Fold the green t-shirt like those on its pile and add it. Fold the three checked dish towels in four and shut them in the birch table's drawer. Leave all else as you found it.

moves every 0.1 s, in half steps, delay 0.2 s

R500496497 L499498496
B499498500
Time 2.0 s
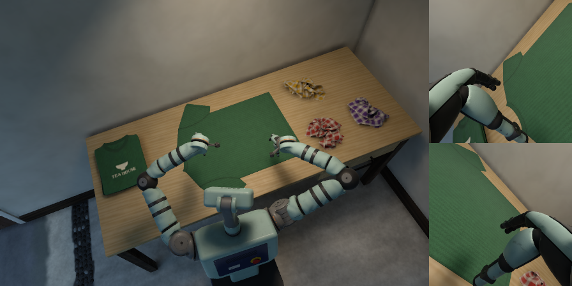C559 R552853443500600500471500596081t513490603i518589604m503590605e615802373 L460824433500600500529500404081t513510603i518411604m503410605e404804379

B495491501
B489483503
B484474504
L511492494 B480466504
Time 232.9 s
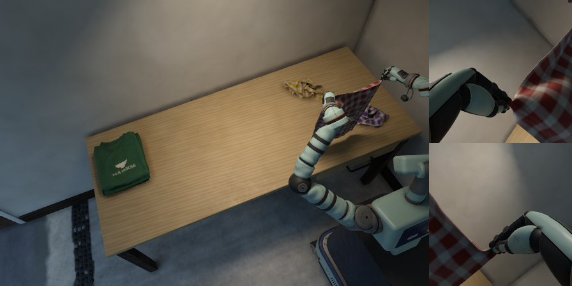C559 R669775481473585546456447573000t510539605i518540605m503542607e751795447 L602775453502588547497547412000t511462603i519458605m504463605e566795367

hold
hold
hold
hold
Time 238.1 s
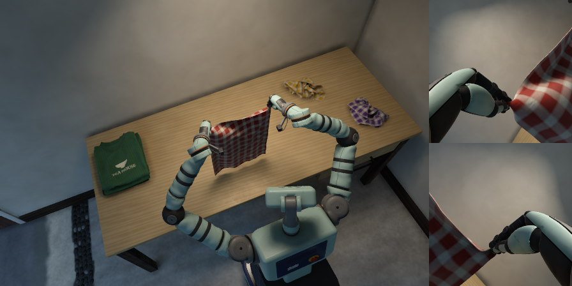C559 R542775453473585546457447573000t510539605i518540605m503542607e623795418 L474775424502588547496547412000t511462604i519458605m504463605e438795339

hold
hold
hold
hold
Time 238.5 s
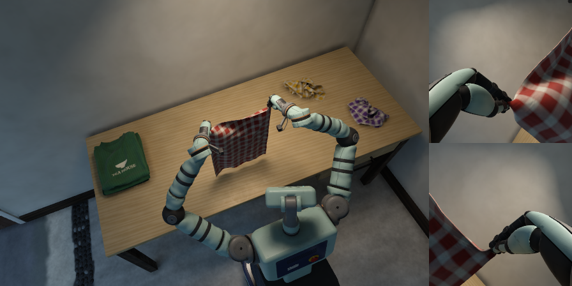C559 R542775453473585546457447573000t510539605i518540605m503542607e623795418 L474775424502588547496547412000t511462604i519458605m504463605e438795339

hold
hold
hold
hold
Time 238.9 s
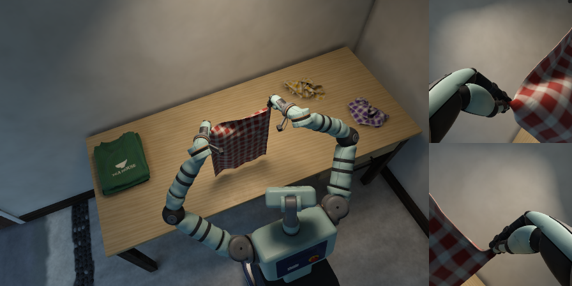C559 R542775453473585546457447573000t510539605i518540605m503542607e623795418 L474775424502588547496547412000t511462604i519458605m504463605e438795339

hold
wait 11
B503500500
B513500500
B526501501
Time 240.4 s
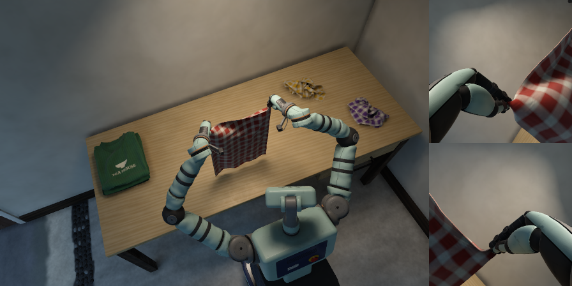C559 R542775453473585546457447573000t510539605i518540605m503542607e623795418 L474774424502588547496547412000t511462604i519458605m504463605e438795339

B535502501
B535501501
B527501501
hold
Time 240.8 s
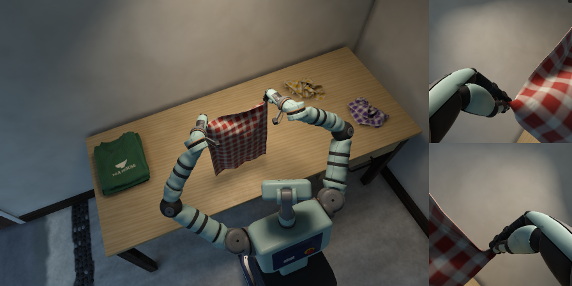C559 R535776467473585545456447573000t510539605i518540605m503542607e617795431 L468776438502589546497546411000t511462604i519458605m504463605e433796351

hold
hold
hold
hold
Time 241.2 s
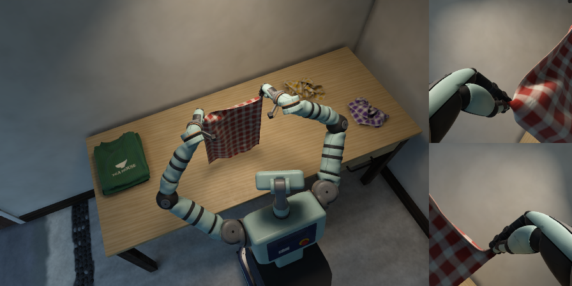C559 R535773466472584546457446572000t510539605i518540605m503542607e617794433 L468773437501588548497548412000t511462604i519458605m504463605e431795353

hold
hold
hold
hold
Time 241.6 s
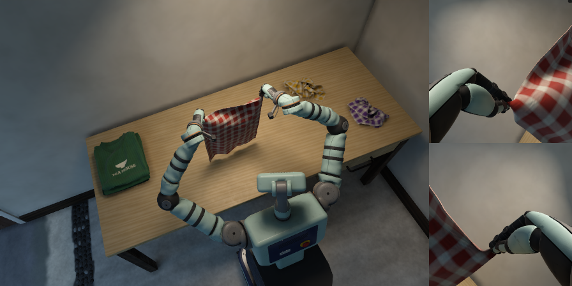C559 R534776469473585545456447573000t510539605i518540605m503542607e616795433 L467775440502589546497547412000t511462604i519458605m504463605e431795354

hold
hold
hold
hold
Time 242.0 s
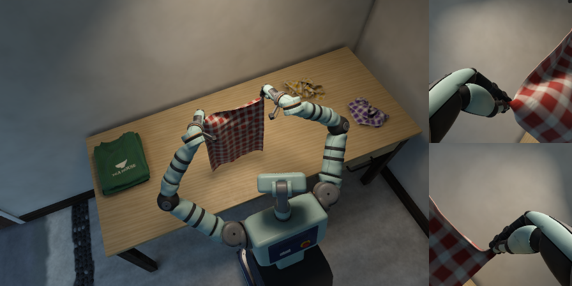C559 R535775467473585546456447573000t510539605i518540605m503542607e616795433 L467774439502588547497547412000t511462604i519458605m504463605e431795353

hold
hold
hold
hold
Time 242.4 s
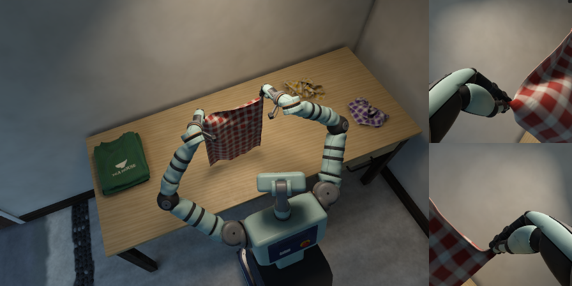C559 R534775468473585546456447573000t510539605i518540605m503542607e616795433 L467775439502588547497547412000t511462604i519458605m504463605e431795353

hold
hold
R486496540501500501500 L483496540503500500500
R471492578506500503500 L467492582506500500500
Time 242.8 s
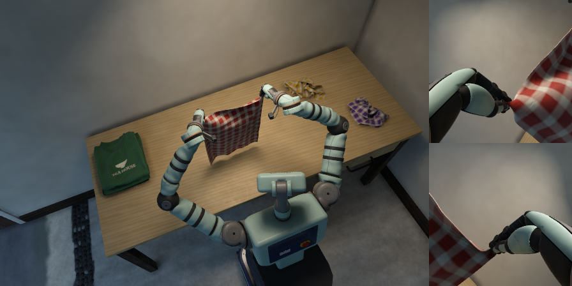C559 R534775468473585546456447573000t510539605i518540605m503542607e616795433 L467775439502588547497547412000t511462604i519458605m504463605e431795353

R465496592506502503500 L461496596508498500500
R468498587506502503500 L464498588508498500500
R472494571507502504500 L469494574508498500500
R479492558507502504500 L475492562510498501500
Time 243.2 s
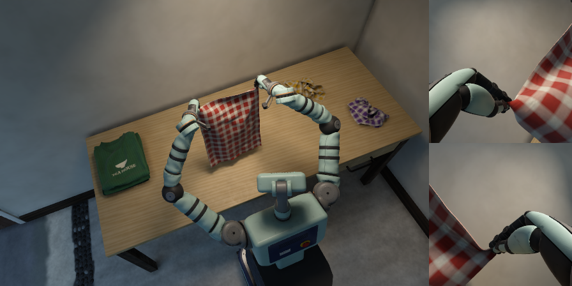C559 R527775487472583548458445572000t510539605i518540605m503542607e606798437 L459774458502586550497550414000t511462604i519458605m504463605e437797365

R483492551507500504500 L479494552511498500500
R485494547507500504500 L481494548511498500500
R486498540507502504500 L482496541508498500500
R489498531507502504500 L485498533508498500500
